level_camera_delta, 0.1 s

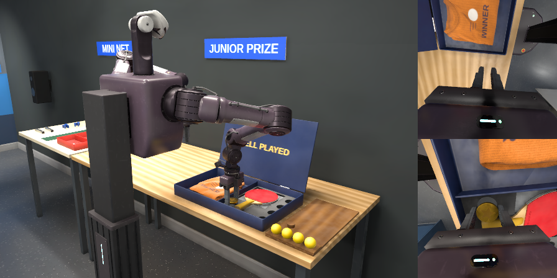R 94 652 1360, 0 100 0, 69 0 73, 48. L -117 443 1595, 5 100 -4, -69 0 -73, 16. Base. Camera 1500, 0 27 96, 100 1 0

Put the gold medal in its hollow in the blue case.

R500506500500500500490 L500500500 B500500500
